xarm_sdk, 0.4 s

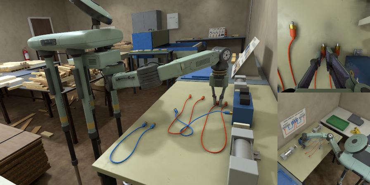R 792 87 869, 0 4 -100, 100 1 0, 12. Base. Camera 838 -840 1255, -45 83 -33, 89 45 -9
arm.set_servo_cartesian([791.8, 87.4, 869.1, 180.0, -2.1, 90.5])
arm.set_gripper_position(88)
base.move(0.0, 0.0, 0.0)

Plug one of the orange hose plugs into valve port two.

arm.set_servo_cartesian([791.2, 84.3, 883.1, 180.0, -2.1, 86.2])
arm.set_gripper_position(0)
